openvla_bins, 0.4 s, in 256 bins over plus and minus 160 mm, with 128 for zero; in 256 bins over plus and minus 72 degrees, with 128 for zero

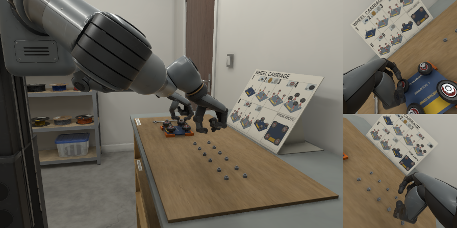R 122 59 799, 0 97 23, 93 -9 37, 8, tips 17 29 108, 25 64 109, 6 43 75, -13 40 66. L 46 28 1146, -1 97 22, -99 3 -17, 6, tips 17 -31 107, 25 -62 109, 6 -43 74, -13 -40 66. Base. Camera 1243, 0 -97 -23

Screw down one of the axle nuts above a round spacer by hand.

128 128 128 128 128 128 23 128 128 128 128 128 128 128 128 128 128 128 128 126 128 128 128 66 113 0 128 126 128 127 134 128 128 128 129 128 128 128 128 128 128
